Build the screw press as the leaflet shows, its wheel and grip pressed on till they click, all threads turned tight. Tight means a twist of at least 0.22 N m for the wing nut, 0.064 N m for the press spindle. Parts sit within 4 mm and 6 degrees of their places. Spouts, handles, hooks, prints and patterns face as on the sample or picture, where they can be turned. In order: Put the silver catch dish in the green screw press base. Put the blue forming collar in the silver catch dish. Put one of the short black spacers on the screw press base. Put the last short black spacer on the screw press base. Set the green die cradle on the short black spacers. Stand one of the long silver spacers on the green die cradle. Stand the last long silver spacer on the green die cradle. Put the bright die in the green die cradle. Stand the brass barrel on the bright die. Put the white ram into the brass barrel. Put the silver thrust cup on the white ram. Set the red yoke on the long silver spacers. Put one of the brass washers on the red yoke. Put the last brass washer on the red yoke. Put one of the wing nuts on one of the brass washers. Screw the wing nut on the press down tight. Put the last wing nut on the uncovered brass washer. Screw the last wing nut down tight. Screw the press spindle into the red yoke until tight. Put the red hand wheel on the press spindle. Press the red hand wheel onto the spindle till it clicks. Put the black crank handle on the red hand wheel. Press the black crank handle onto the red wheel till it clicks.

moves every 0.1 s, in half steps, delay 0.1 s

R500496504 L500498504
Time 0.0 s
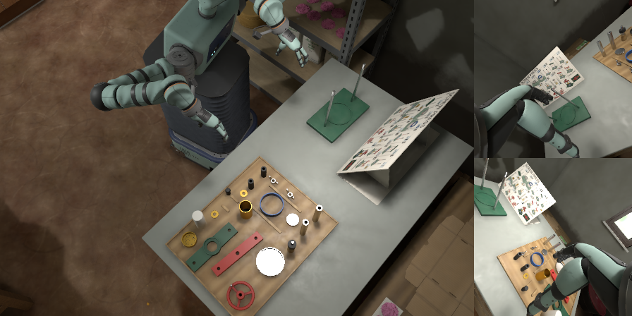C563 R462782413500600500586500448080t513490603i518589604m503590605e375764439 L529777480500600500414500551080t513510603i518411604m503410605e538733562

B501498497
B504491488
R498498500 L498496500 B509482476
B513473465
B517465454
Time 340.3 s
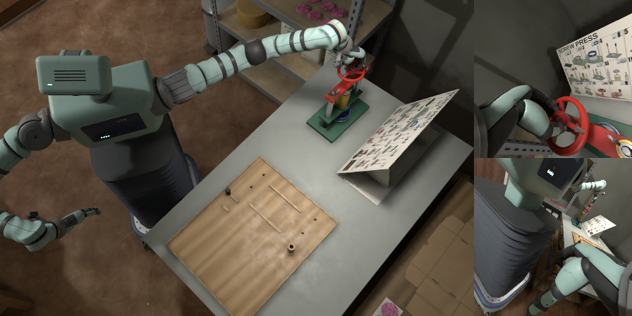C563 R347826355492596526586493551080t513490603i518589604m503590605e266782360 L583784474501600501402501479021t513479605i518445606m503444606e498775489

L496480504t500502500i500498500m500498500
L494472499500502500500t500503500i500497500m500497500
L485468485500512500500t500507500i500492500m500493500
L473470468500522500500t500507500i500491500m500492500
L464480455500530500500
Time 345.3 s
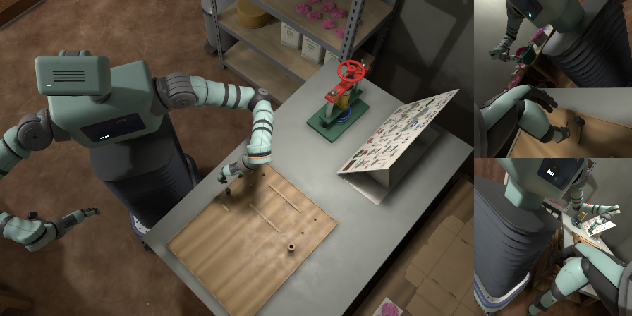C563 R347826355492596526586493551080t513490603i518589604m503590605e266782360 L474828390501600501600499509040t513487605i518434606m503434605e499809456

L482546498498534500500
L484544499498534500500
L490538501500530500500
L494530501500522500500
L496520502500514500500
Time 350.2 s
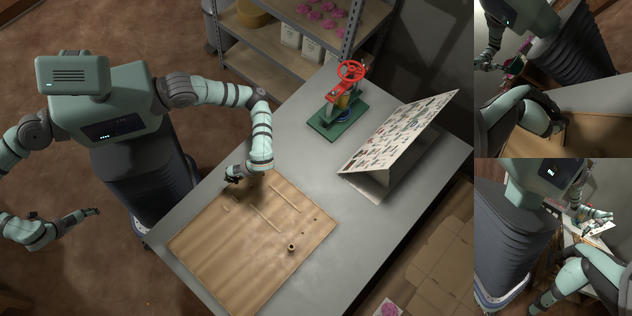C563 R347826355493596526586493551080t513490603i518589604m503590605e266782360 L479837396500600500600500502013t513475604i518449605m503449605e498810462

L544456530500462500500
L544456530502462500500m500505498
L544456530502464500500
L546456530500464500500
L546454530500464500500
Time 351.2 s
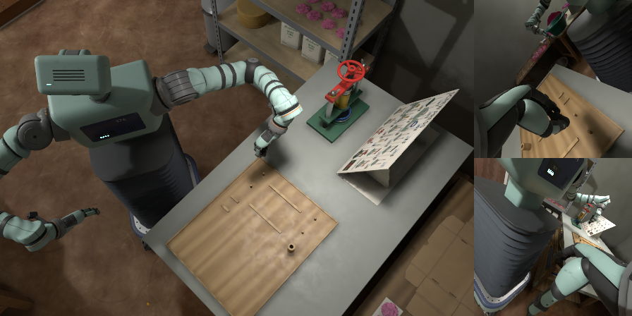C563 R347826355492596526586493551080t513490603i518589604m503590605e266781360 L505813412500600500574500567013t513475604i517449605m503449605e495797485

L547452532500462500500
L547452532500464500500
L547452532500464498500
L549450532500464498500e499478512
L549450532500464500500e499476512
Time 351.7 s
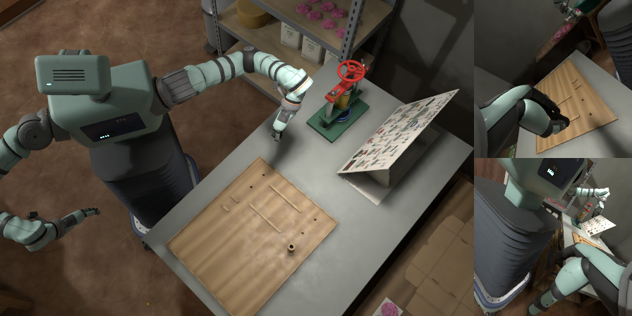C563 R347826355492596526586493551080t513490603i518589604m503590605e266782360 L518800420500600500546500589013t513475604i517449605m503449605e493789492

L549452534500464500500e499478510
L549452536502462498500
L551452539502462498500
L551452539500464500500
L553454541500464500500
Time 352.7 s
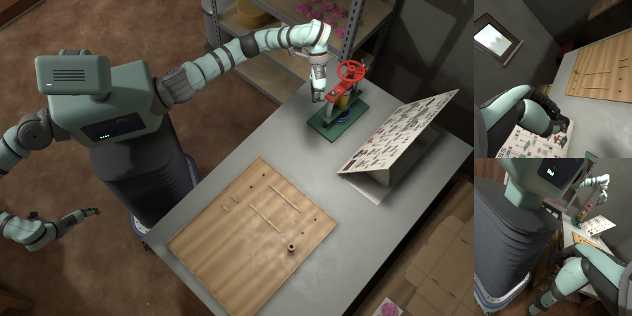C563 R347826355492596526586493551080t513490603i518589604m503590605e266782360 L550774443500600500474500596013t513475604i517449605m503449605e494771495

L556460553502462498500
L555464557500464498500e511476485
L557468559500464498500
L559480559502462498500
L557494559502464498500
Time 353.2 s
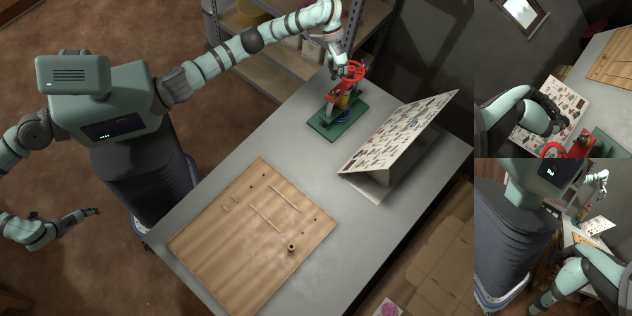C563 R347826355492596526586493551080t513490603i518589604m503590605e266782360 L564766457499600499445500583013t513475604i517449605m503449605e496765492

L548510550502468498500t500488496
L531528535502474498500
L516532521502480498500
L505526510502486498500t500490497i500506498
L500514504t499492498i500505498m501504498
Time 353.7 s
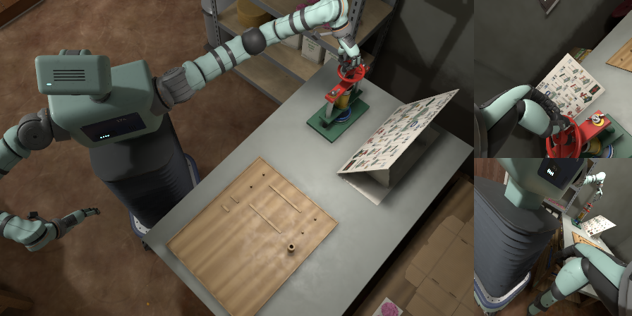C563 R347826355492596526586493551080t513490603i518589604m503590605e266782360 L574772467499600500426499567013t513475604i517449605m503449605e497764491

L498504502500498500500
hold
Lt500491498
hold
hold
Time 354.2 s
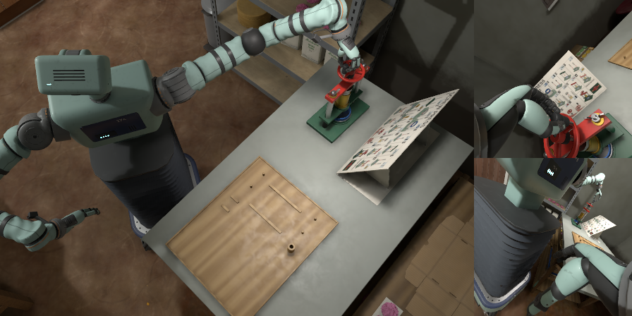C563 R347826355492596526586493551080t513490603i518589604m503590605e266782360 L574774467500600500425499566013t512475604i517449605m504449605e497766492

hold
L496494502
hold
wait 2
L500500502502500500500
L500504500
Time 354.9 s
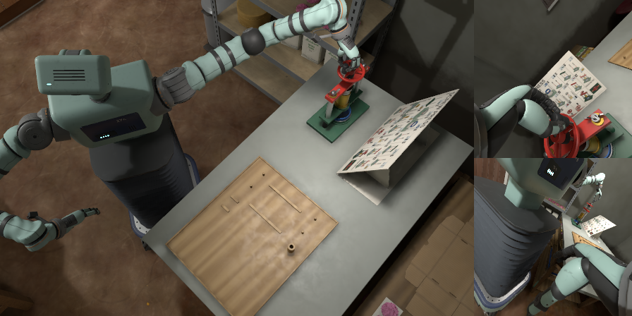C563 R347826355492596526586493551080t513490603i518589604m503590605e266782360 L574773467500600501425499566013t512475605i517449605m504449605e496766492

L500504498502500500500t502491497i500504499m500503499
L498502500
L498502502
L498504502
L498506502
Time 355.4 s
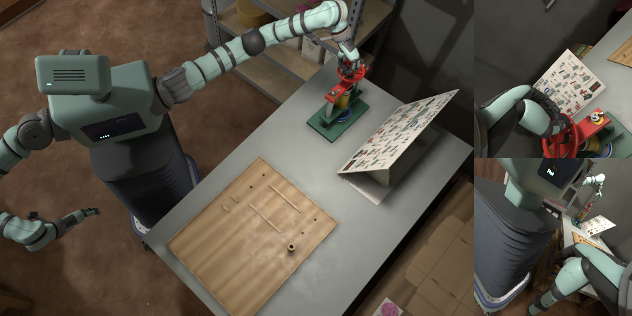C563 R347826355492596526586493551080t513490603i518589604m503590605e266782360 L575776466499600502425498566013t514475604i518449605m504449605e497767492

L498506502
hold
hold
hold
L496500502
L496504504498500500500
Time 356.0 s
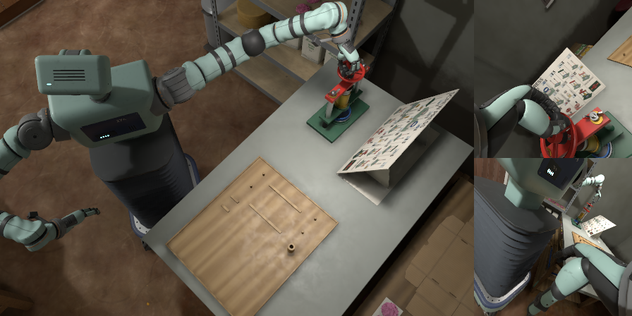C563 R347826355492596526586493551080t513490603i518589604m503590605e266782360 L575777466499600502425498566013t514475604i518449605m504449605e496768492

L498506504
L498506502498500500500
L498506502496500498500
L498504504
hold
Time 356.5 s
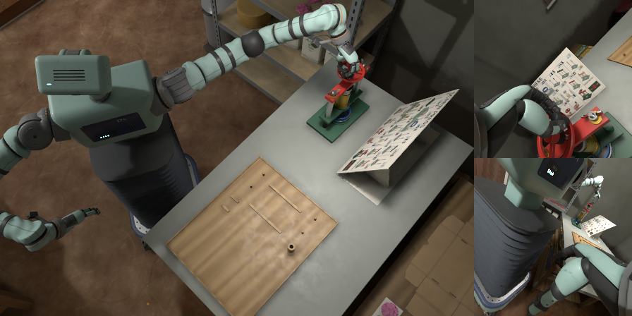C563 R347826355492596526586493551080t513490603i518589604m503590605e266782360 L575779466500600500425500566013t514475604i518449605m504449605e496770493

hold
Lt500494499i500504499
L498496502t500498500i500501500m500501500
L498494502t500501500i500499500m500499500
L498492502t500501500i500499500m500498500
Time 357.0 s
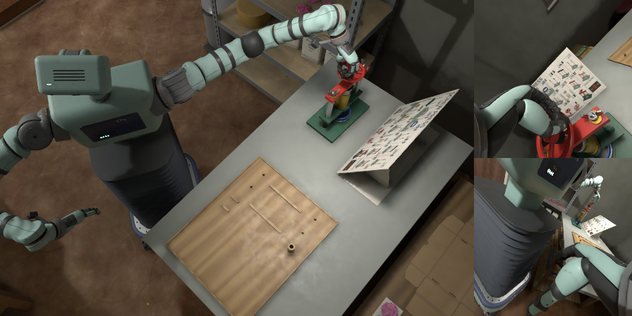C563 R347826355492596526586493551080t513490603i518589604m503590605e266782360 L575780467500600499425501566014t514475604i518449605m504449605e496770493

L496484502t500502500i500498500m500498500
L496474502t500502500i500497500m500497500
L496472502t500503500i500497500
L496474502t500502500i500496500m500496500
L496484502t499500500
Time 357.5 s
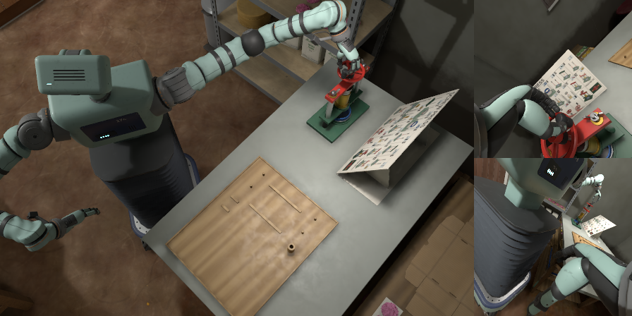C563 R347826355492596526586493551080t513490603i518589604m503590605e266782360 L574776467500600499425501566020t514478604i518445605m504445606e496768492

Lt499500500
hold
hold
Lt500495500i500506500m500506500
hold
Lt500495500i500506500m500506500
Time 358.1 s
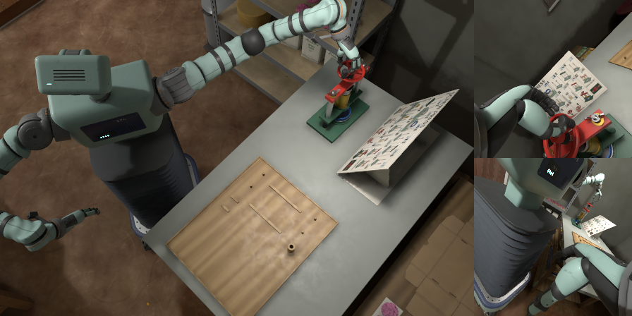C563 R347826355492596526586493551080t513490603i518589604m503590605e266782360 L574774467500600499425501566017t513476604i518446606m504446606e496767492

Lt500496500i500506499m500506499
Lt500496500i500506500m500506499
Lt500496500i500505500m500506500
Lt500496500i500505500m500505500
Lt500496500i500506500m500505500
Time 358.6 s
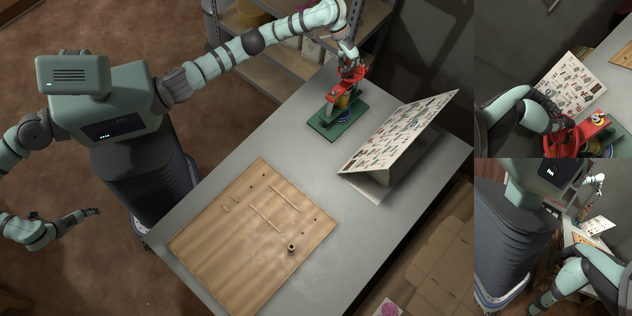C563 R347826355492596526586493551080t513490603i518589604m503590605e266782360 L574774467500600499425501566005t513471604i518453606m504453605e496767492

Lt500496500m500504500
Lt500495500
Lt500495500
Lt500497499i499503499m500502499
Lt501489496i499509497m500504498
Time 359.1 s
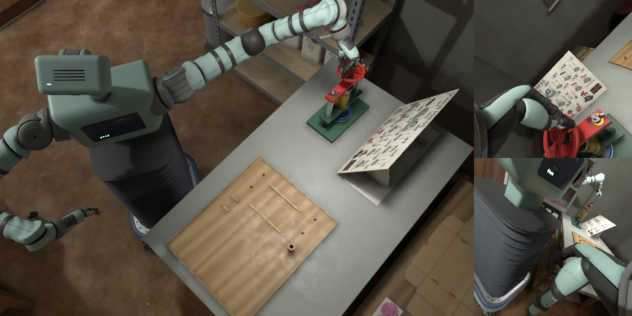C563 R347826355492596526586493551080t513490603i518589604m503590605e266782360 L574774467500600499425501566000t513466605i518457606m504458606e496767492

Lt501489496
Lt500495498i500504498m500501499
L498500500502500502500t501497499i499503499
L500506500
L500510502i499503499
L498512502t500497499
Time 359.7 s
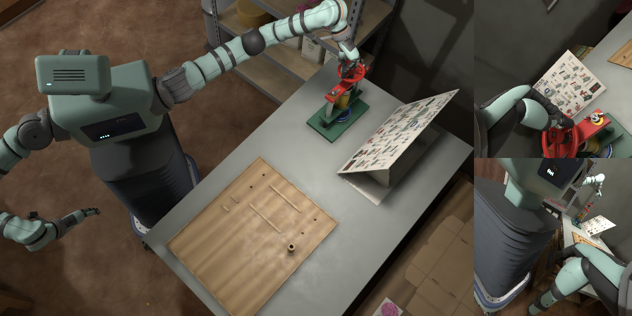C563 R347826355492596526586493551080t513490603i518589604m503590605e266782360 L575776466499600500425499566000t512465604i518458605m503459604e496767492

L496516504t501492498i499506498m500502500
L500522504t502482493i499512495m500505498
L501526506t505474487i498518491m501508496
L503530508t504480491i499514493m501505497
L505532508t505482492i500514494
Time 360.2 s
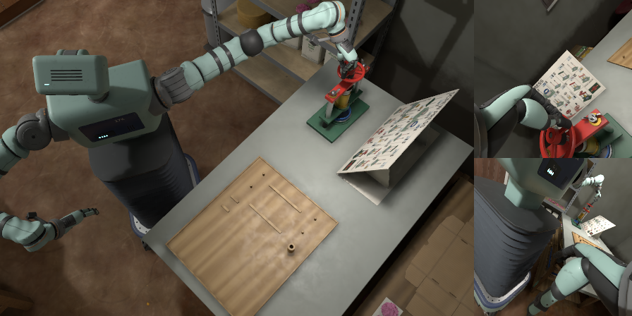C563 R346826355493596526586493551080t513490603i518589604m503590605e266782360 L573776466501600500425500566000t511463604i517459605m504460604e496768492

Lt505479490i499515493m500506497
Lt505477487i499517491m500507496
L507532509t505480490i499515493m500506497
Lt506479489i499514492m501507497
L509526507t506479489i499513493
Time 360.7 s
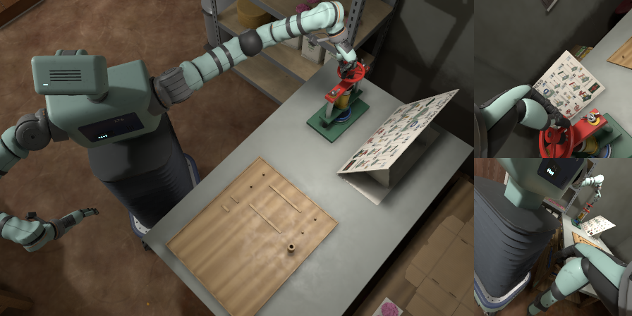C563 R346826355493596526586493551080t513490603i518589604m503590605e266782360 L573776466501600500425500566000t510461603i517463604m503460603e496769493

L509520507
L506510505
L502496502i499513493
L498488502
L496484502
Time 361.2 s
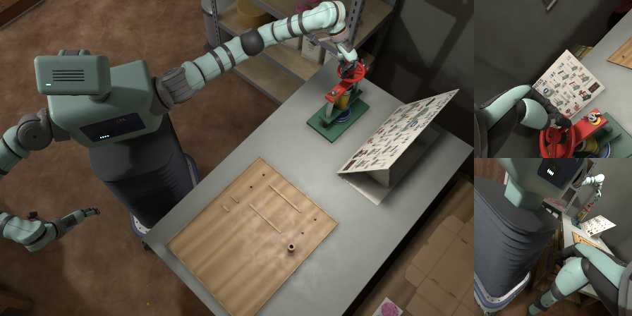C563 R347826355492596526586493551080t513490603i518589604m503590605e266782360 L573776466499600501425499566000t510460602i517463604m503459604e496768493

L494484501m501508496
hold
L496494502
Lt506481490i499512493m502507496
hold
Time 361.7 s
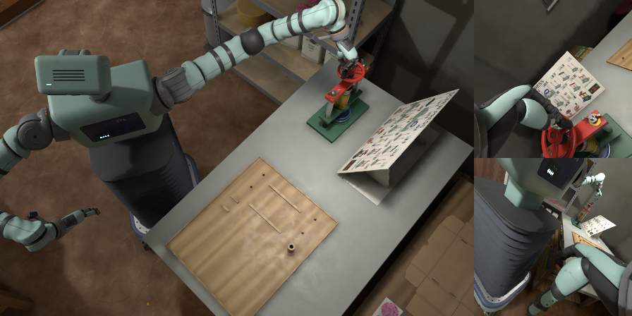C563 R347826355492596526586493551080t513490603i518589604m503590605e266782360 L573774466499600500425499566000t510460602i517463604m502460604e496767493

Lt505487494i499508496m502505498
Lt503491496i500505498m502503499
Lt502498498i501498501m501498500
Lt501512501i501488502m500487501
Lt500521501i502479502m499481502
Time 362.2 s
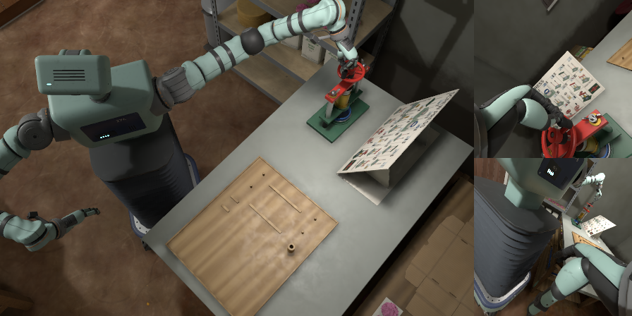C563 R347826355492596526586493551080t513490603i518589604m503590605e266782360 L573774466499600500425499566000t511462602i519459605m503456605e496767493

Lt500521502i502480502m500484501
Li500486500m500490500
Lt500506500i498494499m501496499
Lt501502500i498498499
hold
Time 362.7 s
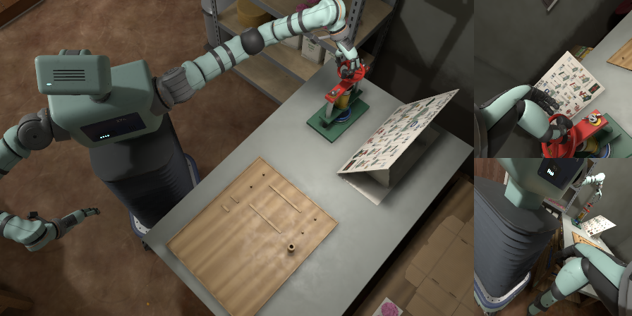C563 R347826355492596526586493551080t513490603i518589604m503590605e266782360 L573774466499600500425499566029t511482604i519440606m503440606e496767493

hold
L498498502t501500501i499501500
L502502502
L506508505500500498500
L504516504
L502522504
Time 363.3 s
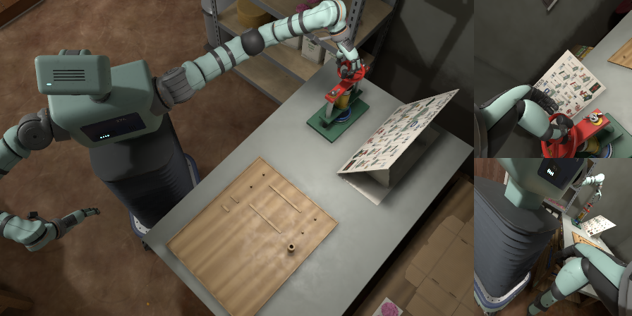C563 R347826355492596526586493551080t513490603i518589604m503590605e266782360 L574777466500600501425500566029t512482605i518440606m503439605e496768493

L500518502
L498510502
L498502502
hold
hold
Lt500496500i500504500m500503500
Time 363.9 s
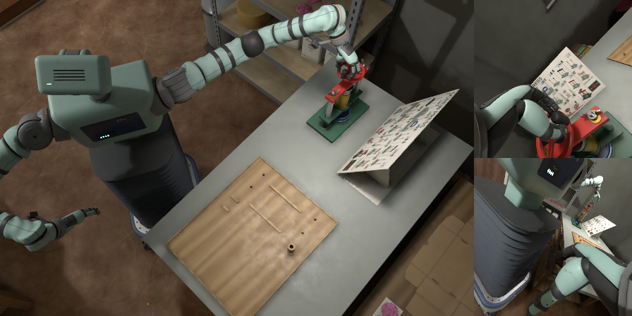C563 R347826355492596526586493551080t513490603i518589604m503590605e266782360 L574780467500600501425500566029t512482605i518440606m503439605e496770493

Lt500494500i500506500m500505500
Li500506500m500505500
Lt500494500i500506500m500505500
Lt500495500i500506500m500505500
Lt500495500i500506500m500505500
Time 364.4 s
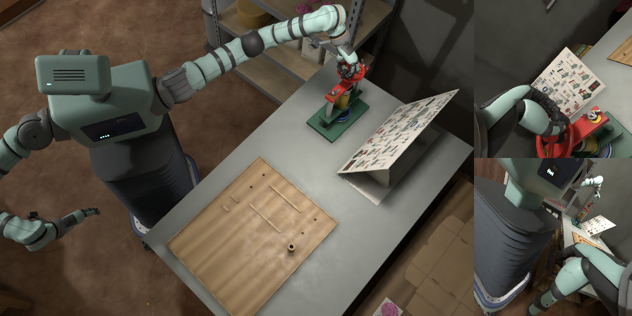C563 R347826355492596526586493551080t513490603i518589604m503590605e266782360 L574780467500600500425500566017t512476605i518447606m503445605e496770493

Lt500500499i500501500m500506500
Lt500496499i500504499m500501500
Lt501491497i500507497m500502498
Lt501488497i499509497
hold
L496494504m501503499
hold
L496492504t501489497i500509497
L496490504t501488497i500510497m500504499
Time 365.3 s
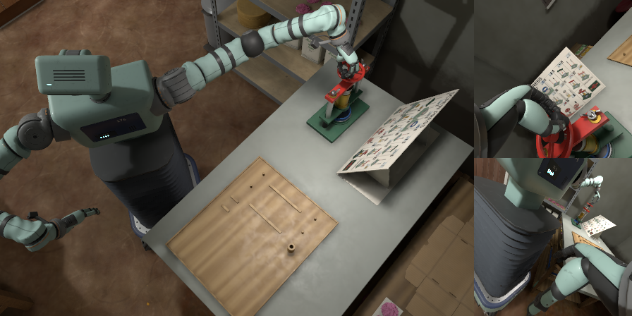C563 R347826355492596526586493551080t513490603i518589604m503590605e266782360 L574780467500600500425500566013t513474605i518448606m504447606e495770493

Lt501487496i499511496m500505498
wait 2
Lt500493498i500506498m500502499
L496490504t501500500i501500500m500500501
L496488504t500501500i501499500m500499500
L496488502t500502500i500499500m500499500
L496482502t500502500i500499500m500498499
L496474502t500503500i500498500m500498500
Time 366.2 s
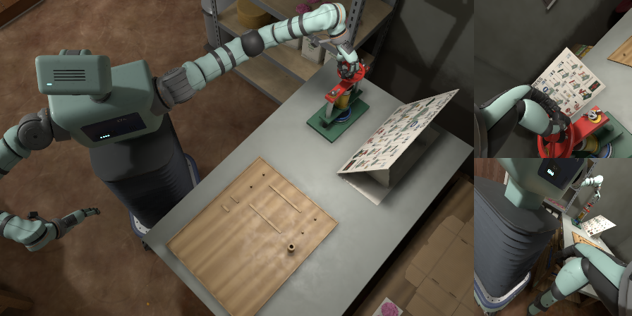C563 R347826355492596526586493551080t513490603i518589604m503590605e266782360 L574779467500600500425500566017t513475605i519445606m503445606e495769493

L496456502t500508500i499492499m500492499
L490442499t500512500i499487499m500488500
L466448497t500516499i499484499m500484499
L442464495t500515500i500485500m500485500e479512528
L430476494i500490500e475530532
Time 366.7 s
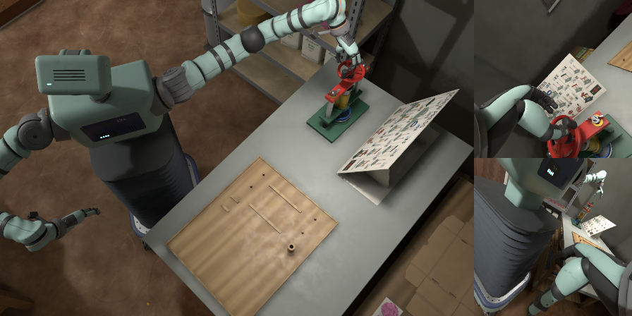C563 R347826355492596526586493551080t513490603i518589604m503590605e266782360 L571768466500600500425500566039t513486605i518434606m503434606e495763493

L428484492498500500500t500506500m500495500e475524534
L438490493e473518532
L448494495
L464494497
L478496498e495504506
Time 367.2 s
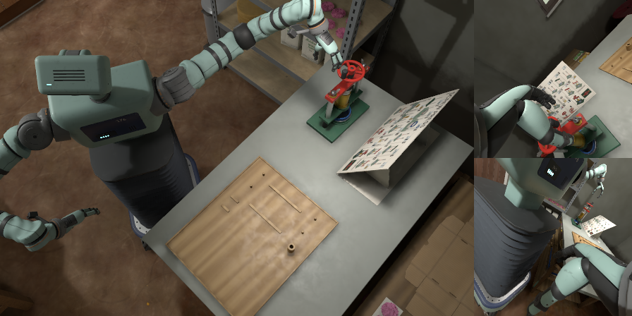C563 R347826355492596526586493551080t513490603i518589604m503590605e266782360 L554764464501600500424501565060t513497605i518424606m503424605e488769503

L488496501e500506500
hold
hold
hold
hold
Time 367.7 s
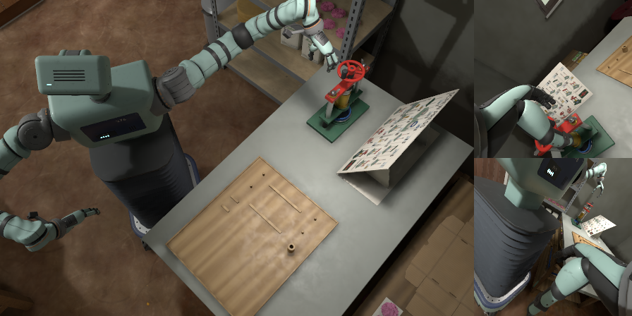C563 R347826355492596526586493551080t513490603i518589604m503590605e266782360 L552764464500600500425500566060t513497605i518424606m503424605e488770503

hold
hold
hold
hold
hold
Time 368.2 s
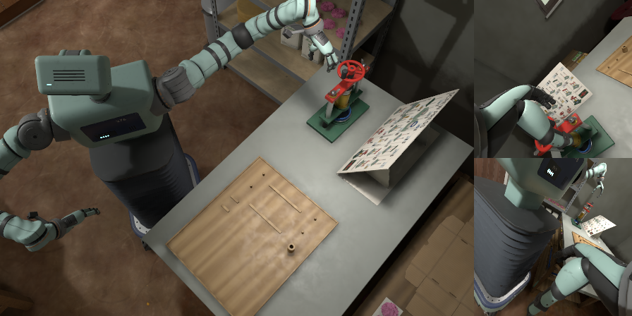C563 R347826355492596526586493551080t513490603i518589604m503590605e266782360 L552764464500600500425500566060t513497605i518424606m503424605e488770503

done
